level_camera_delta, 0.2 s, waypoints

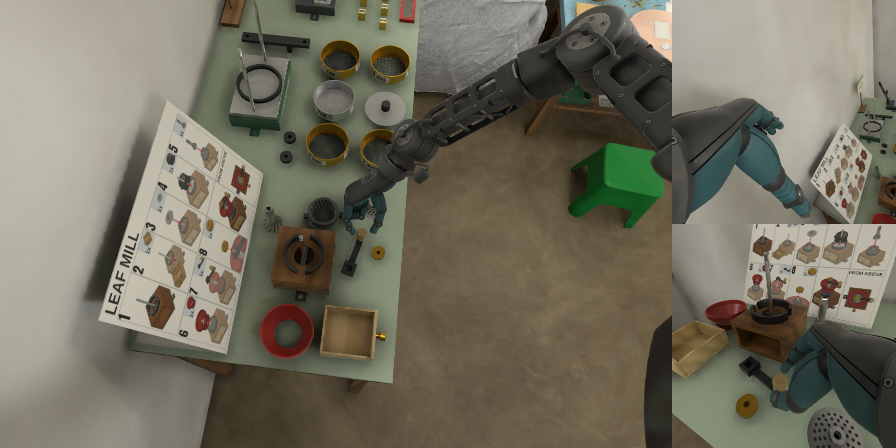R 67 977 391, 3 83 -56, -100 -1 -6, 17, tips 15 25 124, 15 69 125, 7 44 74, -10 40 66. L -214 319 -7, 1 94 33, 69 23 -69, 96, tips 15 12 123, 21 -106 124, 4 -106 125, -13 -107 122. Camera 1022, 1 92 38, 100 -1 0

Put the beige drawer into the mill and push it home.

R509491482498511497495t500500500i500499501m500500500r500500501 L500500500
